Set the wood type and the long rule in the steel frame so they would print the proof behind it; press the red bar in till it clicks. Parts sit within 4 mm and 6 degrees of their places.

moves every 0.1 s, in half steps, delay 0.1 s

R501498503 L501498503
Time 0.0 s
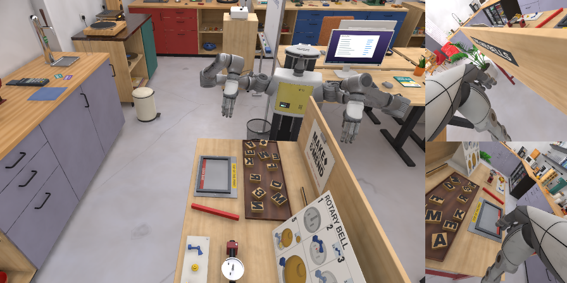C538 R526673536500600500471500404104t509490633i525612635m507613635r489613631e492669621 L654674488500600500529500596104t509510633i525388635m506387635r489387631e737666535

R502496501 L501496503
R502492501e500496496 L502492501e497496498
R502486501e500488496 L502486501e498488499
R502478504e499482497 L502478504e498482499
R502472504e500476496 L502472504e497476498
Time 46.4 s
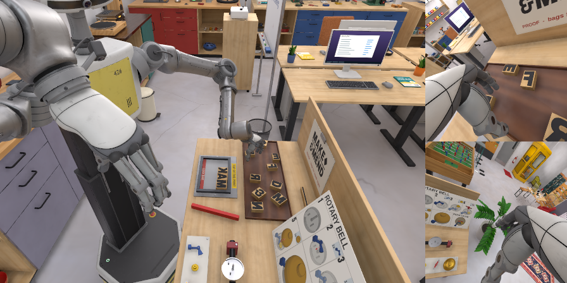C538 R470573318500600500585500447104t509490633i525612635m507613635r489613631e379569309 L561711490499600500449499414072t511493634i526405635m507405635r489457571e515627544

L599498537501436498500
L590500534501442498500
L575500527501450498500
L549502520501466498500
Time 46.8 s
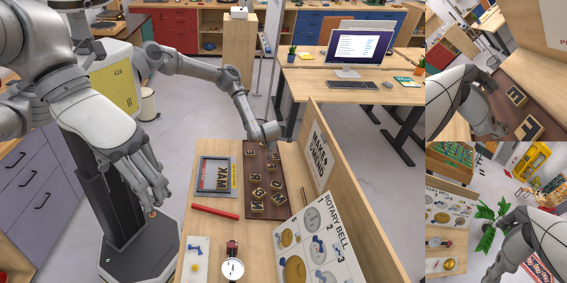C538 R470573318500600500585500447104t509490633i525612635m507613635r489613631e379569309 L580711496499600499489499401072t511493634i526405635m507405635r489457571e519631531

L528502512502482497500
L512500507502492497500
L501500503
hold
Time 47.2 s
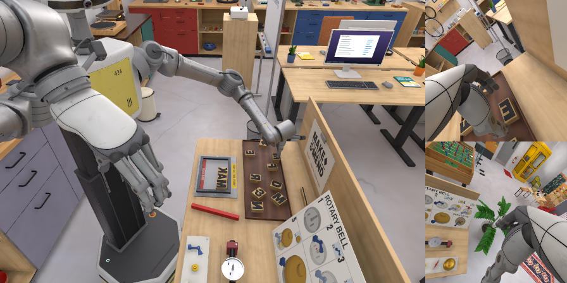C538 R470573318500600500585500447104t509490633i525612635m507613635r489613631e379569309 L584711498500600500498500400072t511493634i526405635m507405635r489457571e520631527

hold
hold
hold
L496498502
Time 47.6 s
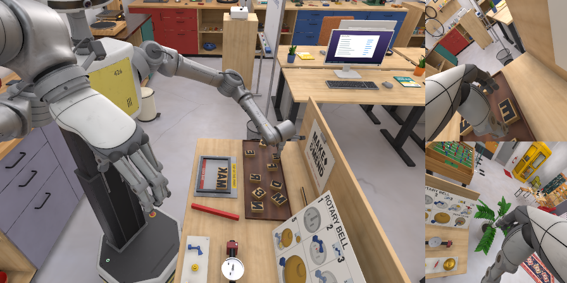C538 R470573318500600500585500447104t509490633i525612635m507613635r489613631e379569309 L584712498500600500498500400072t511493634i526405635m507405635r489457571e520632527

hold
hold
hold
L499508502t501496500i500504500m500504500
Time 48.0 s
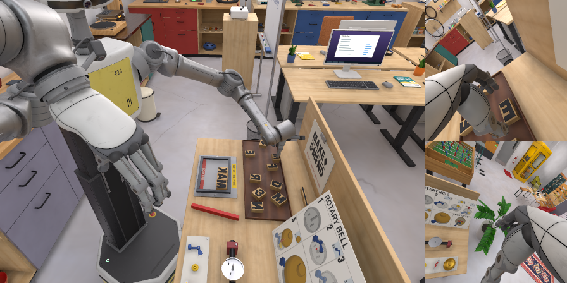C538 R470573318500600500585500447104t509490633i525612635m507613635r489613631e379569309 L584712498500600500498500400072t511493634i526405635m507405635r489457571e519632527

L499520502t501495500i500506500m500505500e503506480
L498530503t501495500i500506500m500505500
L499536502500500500500t501495500i500506500m500505500
L497534501t501496500i500505500m500505500
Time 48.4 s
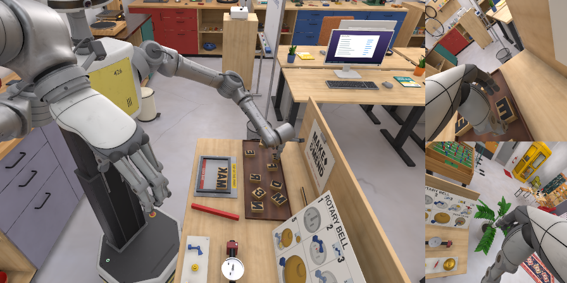C538 R470573318500600500585500447104t509490633i525612635m507613635r489613631e379569309 L584718498500600500498500400060t512488634i526412635m507411635r489457571e519634524

L497524501t501496500i500505500m500505500
L497512501t501496500i500505500m500505500
L497502501500500500500t501496500i500505500m500505500
Lt501496500i500505500m500505500
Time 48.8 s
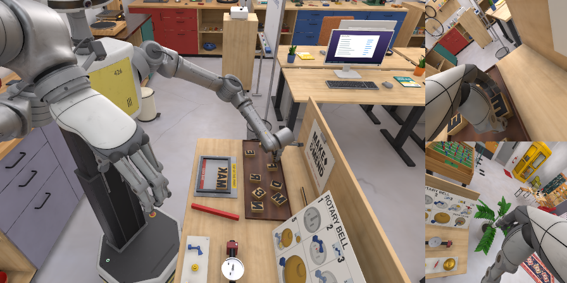C538 R470573318500600500585500447104t509490633i525612635m507613635r489613631e379569309 L584722498500600500498500400049t513483634i526418635m507417635r489457571e518636522

Lt500501500i500499500m500505500
Lt500499500i499500500m500501500
Lt500493499i499503499m500502499r500500499
Lt501486498i499506499m500504498r500500497
Lt501484498i500507499m500506498
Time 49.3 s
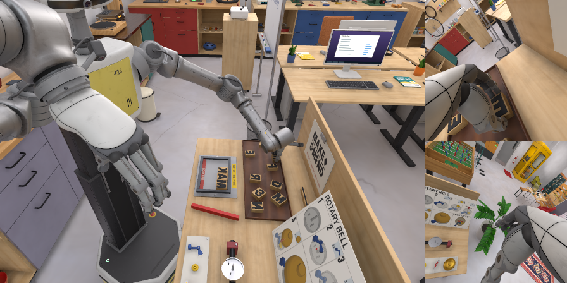C538 R470573318500600500585500447104t509490633i525612635m507613635r489613631e379569309 L584722498500600500498500400047t513483634i525419635m507419635r489456571e519636522

L496494502t501486498r500500497
L496490502t501486498i500508499m499507498r500500497
L499482502t501486498r500500497
L496470500500502500500t501486498r500499497
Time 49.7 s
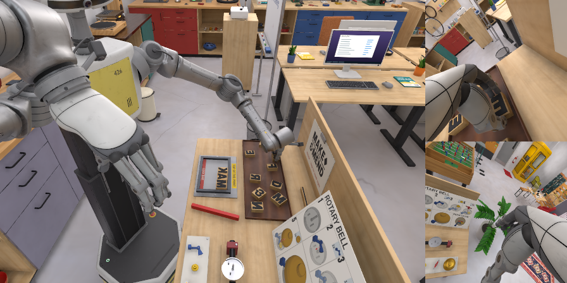C538 R470573318500600500585500447104t509490633i525612635m507613635r489613631e379569309 L584720498500600500498500400046t513482634i526420635m507419635r489456566e519635523

L483448497500510500500t501486498i499507499m500507499r500499497
L465438493500522500500t501485498r500499497
L436454487500540500500t501485498r500499497e493464569
L406478480499558502500t501485498e481474577
